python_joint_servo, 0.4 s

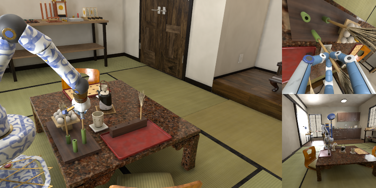R joints 46 31 30 121 30 39 -120, 455 -7 533, 14 53 -84, 22 81 55, 5, tips 0 -8 146, 10 5 146, -10 6 146. Torso joints 159. Base. Camera 150 -1015 1099, 51 76 -40, 83 -55 2
arm.servo_j([0.808, 0.534, 0.517, 2.118, 0.531, 0.674, -2.091])
arm.gripper.move(0.005)
arm.move_thumb(0.000, -0.008, 0.146)
arm.move_index(0.010, 0.005, 0.146)
arm.move_middle(-0.010, 0.006, 0.146)
torso.move(0.159)
base.move(0.000, 0.000, 0.000)

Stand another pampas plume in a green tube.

arm.servo_j([0.799, 0.539, 0.512, 2.122, 0.526, 0.660, -2.084])
arm.gripper.move(0.000)
arm.move_thumb(0.000, -0.007, 0.146)
arm.move_index(0.004, 0.003, 0.143)
arm.move_middle(-0.004, 0.004, 0.144)
